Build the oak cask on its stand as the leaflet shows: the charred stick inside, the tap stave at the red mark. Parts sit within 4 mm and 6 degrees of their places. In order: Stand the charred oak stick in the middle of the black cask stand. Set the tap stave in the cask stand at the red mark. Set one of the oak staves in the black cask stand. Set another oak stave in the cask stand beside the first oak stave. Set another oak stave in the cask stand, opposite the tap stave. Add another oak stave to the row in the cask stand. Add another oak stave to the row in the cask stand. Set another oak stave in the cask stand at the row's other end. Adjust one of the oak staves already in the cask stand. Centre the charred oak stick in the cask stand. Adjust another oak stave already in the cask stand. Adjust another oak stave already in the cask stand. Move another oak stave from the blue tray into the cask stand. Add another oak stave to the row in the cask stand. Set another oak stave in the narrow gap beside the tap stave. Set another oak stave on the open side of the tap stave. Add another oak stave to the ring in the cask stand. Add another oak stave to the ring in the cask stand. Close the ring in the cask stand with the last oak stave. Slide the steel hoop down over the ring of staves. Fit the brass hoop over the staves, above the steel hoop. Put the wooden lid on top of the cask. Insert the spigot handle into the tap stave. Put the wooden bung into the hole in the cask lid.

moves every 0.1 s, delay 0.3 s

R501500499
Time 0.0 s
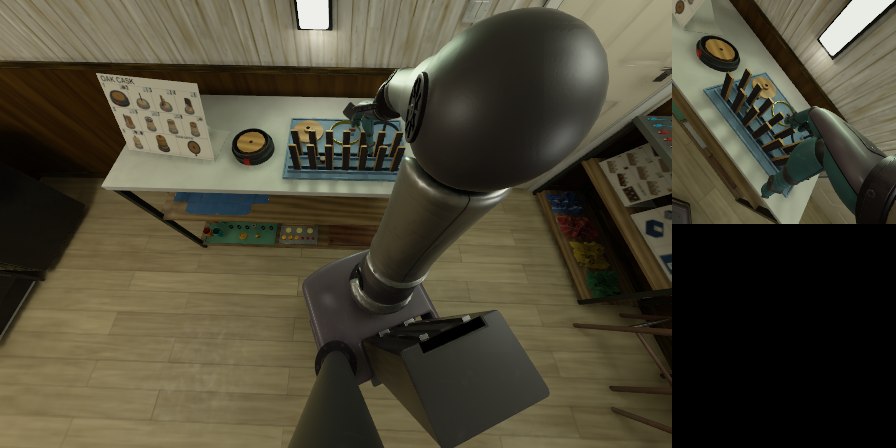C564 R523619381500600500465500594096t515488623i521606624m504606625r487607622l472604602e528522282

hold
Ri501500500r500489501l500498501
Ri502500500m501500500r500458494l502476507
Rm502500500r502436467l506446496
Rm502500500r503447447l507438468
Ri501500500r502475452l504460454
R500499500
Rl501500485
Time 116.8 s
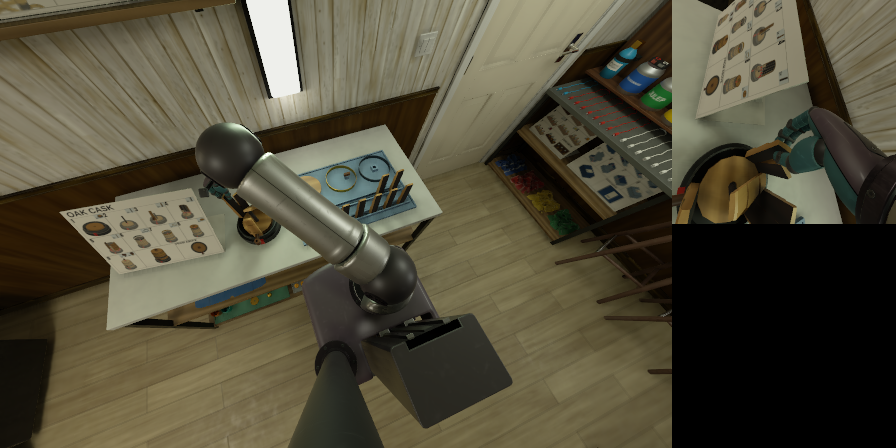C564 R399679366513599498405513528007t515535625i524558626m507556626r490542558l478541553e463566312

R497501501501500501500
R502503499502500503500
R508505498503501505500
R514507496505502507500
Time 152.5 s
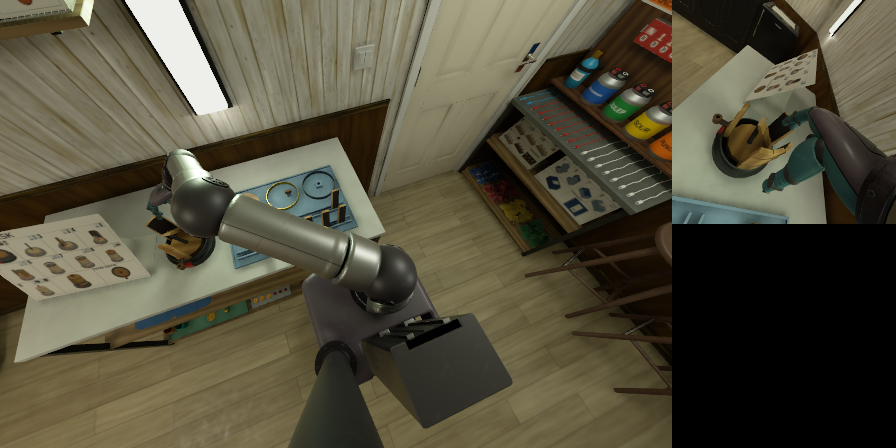C564 R366668343489599497402489483096t515491624i524602625m506604625r490540566l479539559e451577296

R516504506502537502500
R514504506501537499500
R513503506499537496500
R511502507496537494500
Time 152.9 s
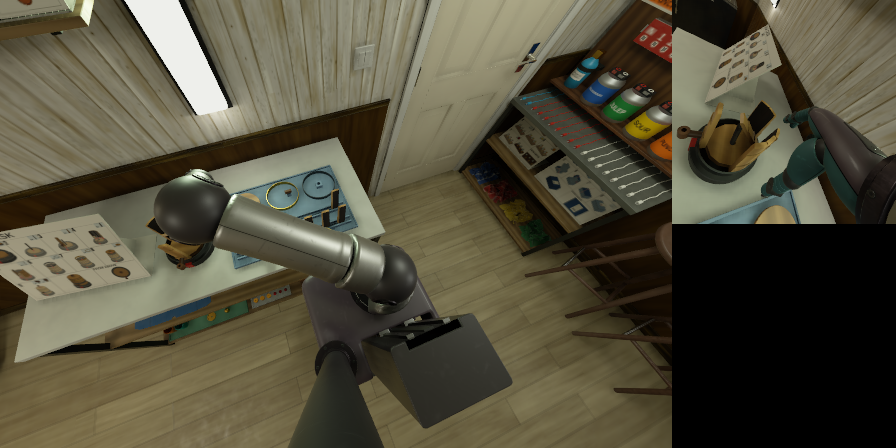C564 R370669346477597504406477525096t515488623i524606624m506606625r490540566l479539559e453568289

R510501508494537493500
R510500509493536493500
R511500508492534493500
R510501506492530494500
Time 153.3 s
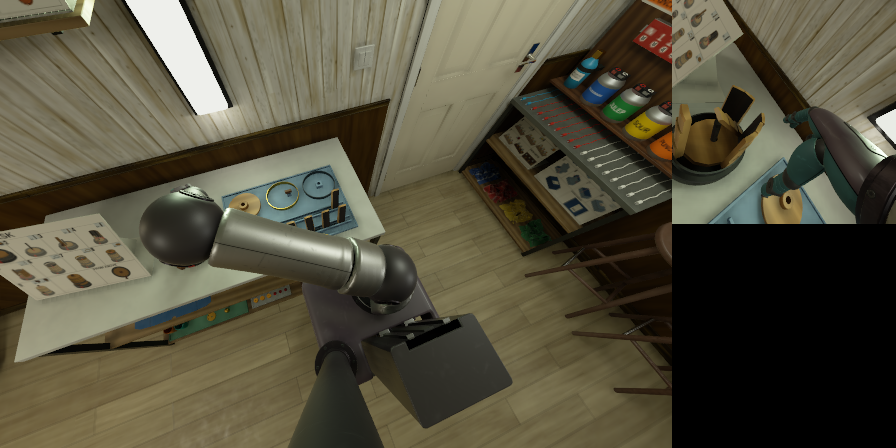C564 R375671349484598511424481563096t515488623i524606624m506606625r490540566l479539559e454566283

R509501505492526495500
R508501504494521497500
R506500503495515498500
R505500502497509499500
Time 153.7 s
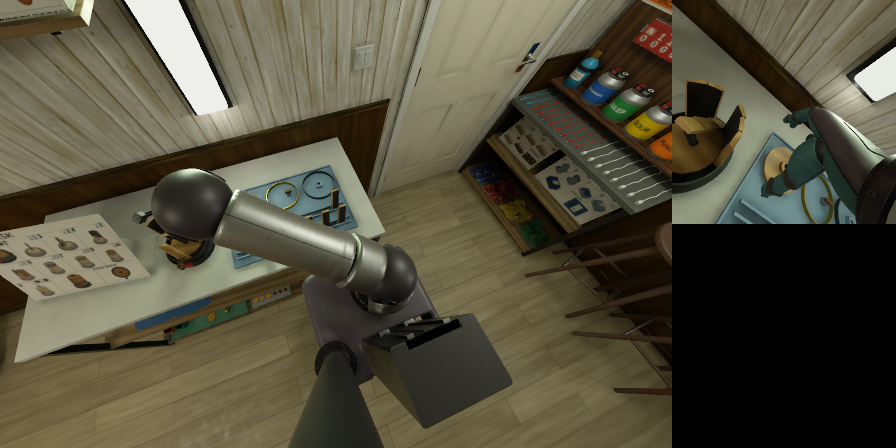C564 R378671351496600506455492589096t515488623i524606624m506606625r490540566l479539559e455565290

R503499501499505499500
hold
hold
hold
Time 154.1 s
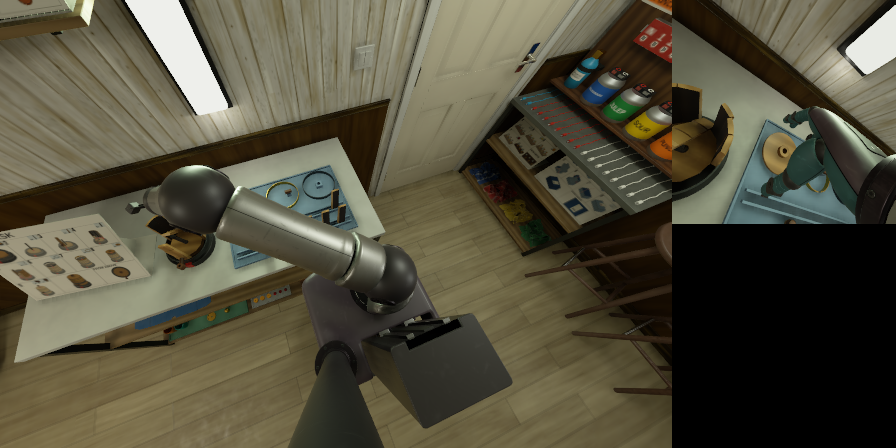C564 R380672352499600500473500596096t515488623i524606624m506606625r490540566l479539559e455568293

hold
B500504500
B500515500
B499528501
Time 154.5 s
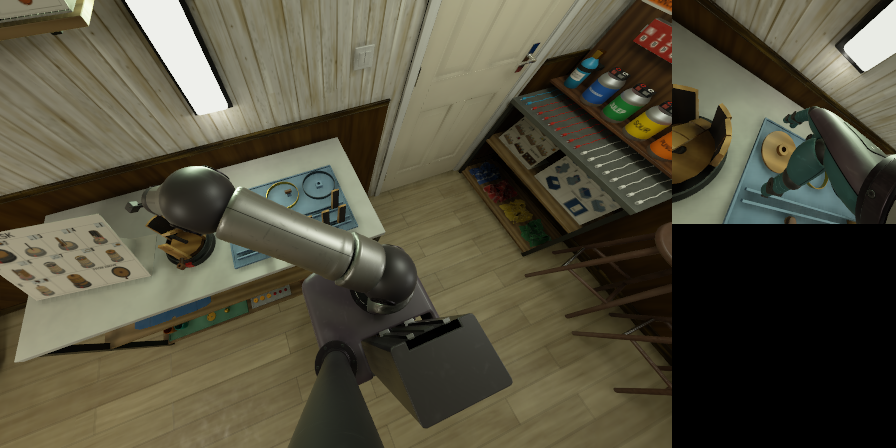C564 R381672352500600500475500597096t515488623i524606624m506606625r490540566l479539559e455568293

B499540501
R499500498500500500500 B499547501
B500551501
B499549501
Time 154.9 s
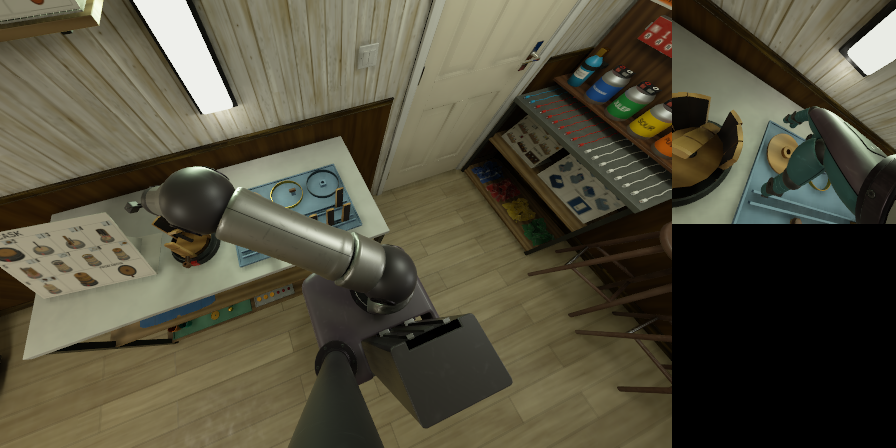C564 R380672352500600500475500597096t515488623i524606624m506606625r490540566l479539559e455568294

B499543501
B499533501
B500520500
hold
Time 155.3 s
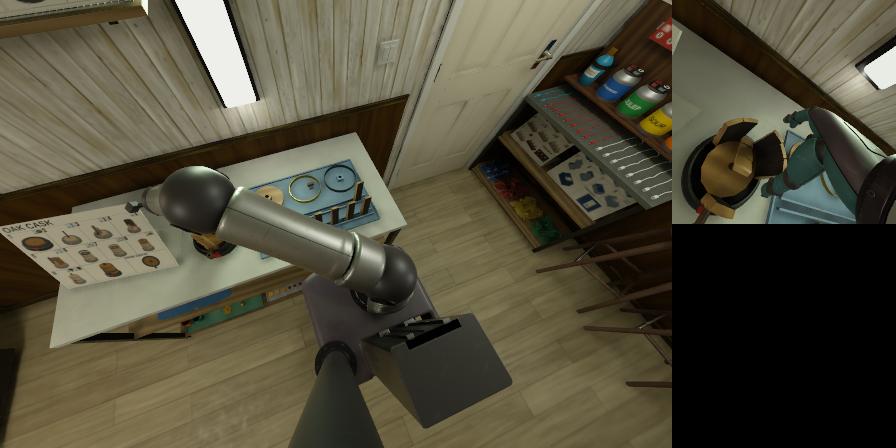C564 R381672352500600500475500597096t515488623i524606624m506606625r490540566l479539559e458568294

hold
hold
hold
hold
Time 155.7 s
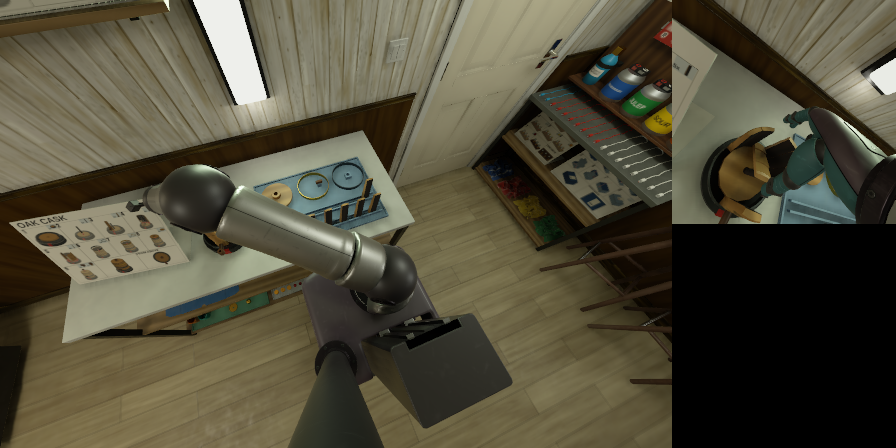C564 R382672353500600500475500597096t515488623i524606624m506606625r490540566l479539559e456567294

hold
hold
hold
hold
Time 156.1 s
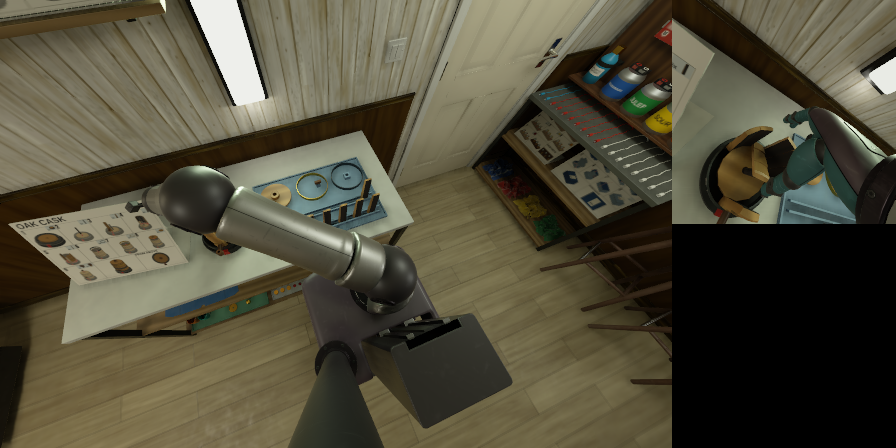C564 R381672353500600500475500597096t515488623i524606624m506606625r490540566l479539559e455568293

hold
R501499499
R502500500
R503502502500501500500
R505503503
R504502503
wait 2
